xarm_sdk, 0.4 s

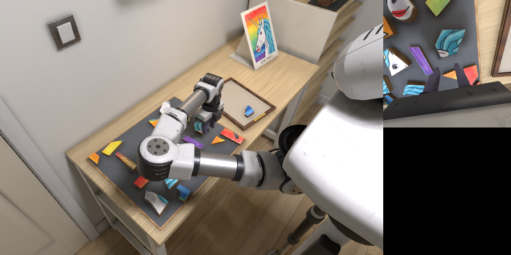R 607 -100 66, 1 0 -100, -2 -100 0, 35. Base. Camera 188 458 842, 45 -49 -74, -74 -67 0
arm.set_servo_cartesian([607.0, -100.4, 66.2, 179.8, -0.5, -0.9])
arm.set_gripper_position(272)
base.move(0.0, 0.0, 0.0)

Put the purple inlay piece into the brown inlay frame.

arm.set_servo_cartesian([619.5, -39.5, 55.2, 180.2, -0.6, 6.8])
base.move(-0.2, -0.2, 0.0)
